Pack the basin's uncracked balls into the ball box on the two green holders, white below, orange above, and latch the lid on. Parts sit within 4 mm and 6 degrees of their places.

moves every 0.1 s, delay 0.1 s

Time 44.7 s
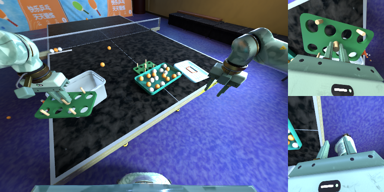C550 R581584329500600500576500435046e625535269 L415579313500600500400500493019e366526259 E500550

B521485528
B520486527
B518486526
B517487524
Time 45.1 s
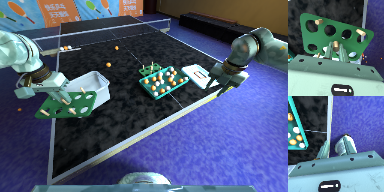C550 R581584329500600500576500435046e625535269 L415579313500600500400500493019e366526259 E500550

B516488521
B514490519
B512491518
B511491516
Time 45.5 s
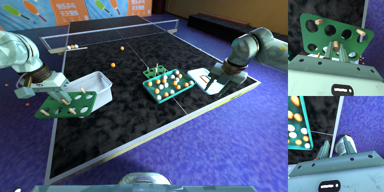C550 R581584329500600500576500435046e625535270 L415579313500600500400500493019e366526259 E500550

B510492514
B508494511
B507495509
B505496507
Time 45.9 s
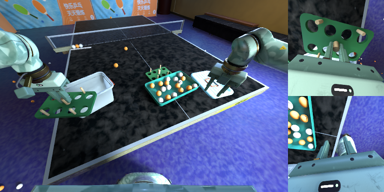C550 R581584329500600500576500435046e625535271 L415579313500600500400500493019e366526259 E500550

B503497505
B502499502
B502498503
B503492511
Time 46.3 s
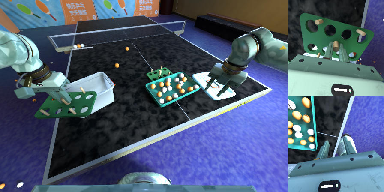C550 R581584329500600500576500435046e625535271 L415579313500600500400500493019e366526259 E500550

B505482524
B508472536
B512463547
B515456557
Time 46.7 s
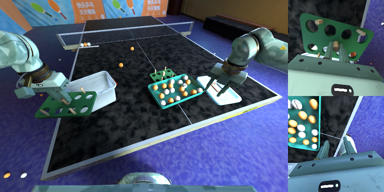C550 R581584329500600500576500435046e624535269 L415579313500600500400500493019e365526261 E500550

B517451565
B519446571
B521443575
B522441578
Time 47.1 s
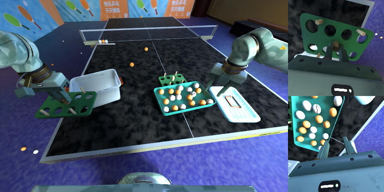C550 R581584329500600500576500435046e624535267 L415579313500600500400500493019e365526262 E500550

B521441578
B520442576
B519446571
B518451565
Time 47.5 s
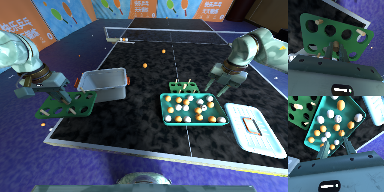C550 R581584329500600500576500435046e623535267 L415579313500600500400500493019e365526262 E500550

B515456557
B512463548
B509472537
B506481524
